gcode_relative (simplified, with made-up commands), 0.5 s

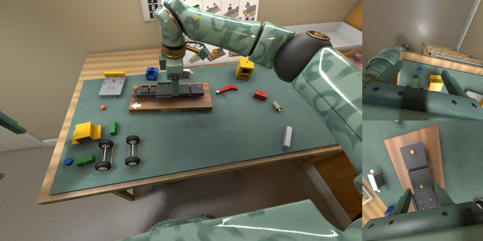R 564 -63 78, 0 0 -100, -99 14 0, 58. L 366 351 125, 1 0 -100, 100 -1 1, 100. Base. Head -10 55. Camera 165 -12 436, 57 -10 -82, -17 -98 0

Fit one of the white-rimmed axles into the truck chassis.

T1 G91 G1 X-67.6 Y54.9 Z47.9 A0.1 B0.3 C2.8 S97.8
